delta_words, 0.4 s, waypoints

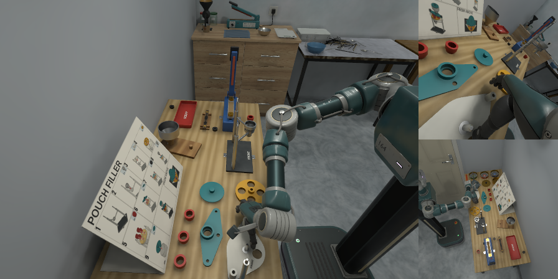R 123 701 376, -1 100 0, -23 0 97, 96, tips 15 -16 121, 21 111 121, 4 113 122, -13 112 119, -28 109 99. Base. Camera 734, 0 65 76, 100 0 0

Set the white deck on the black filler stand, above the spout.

R left 5 near 15 cw 10t500505501i500497501m500498501r500501500l500500500
